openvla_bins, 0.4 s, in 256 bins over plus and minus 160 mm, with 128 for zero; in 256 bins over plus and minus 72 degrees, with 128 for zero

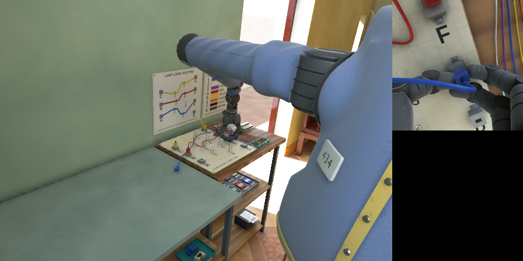R 197 51 1555, 1 86 51, 92 -21 33, 0, tips 0 -11 156, 15 19 159, -15 -2 156. Base. Camera 684, 5 -92 -40

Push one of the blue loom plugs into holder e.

129 125 127 128 128 128 0 128 123 132 128 132 130 128 131 131 128 128 128
